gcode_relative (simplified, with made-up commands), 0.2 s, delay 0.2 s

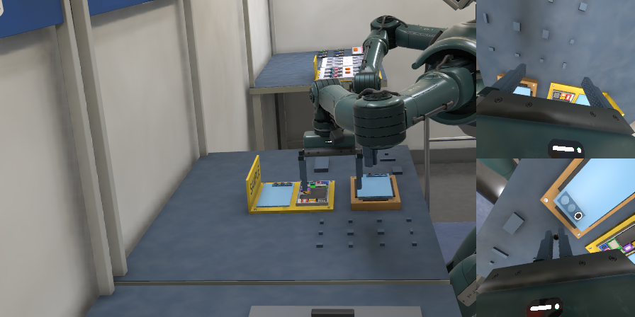R 312 -13 54, -3 1 -100, 20 98 0, 12. L 299 299 97, 0 0 -100, 94 35 0, 110. Base. Camera -234 1605 592, 49 -83 -29, -87 -48 -9

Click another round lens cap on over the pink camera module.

T1 G91 G1 X-12.5 Y16.4 Z-0.1 A1.2 B8.0 C0.6 S8.5
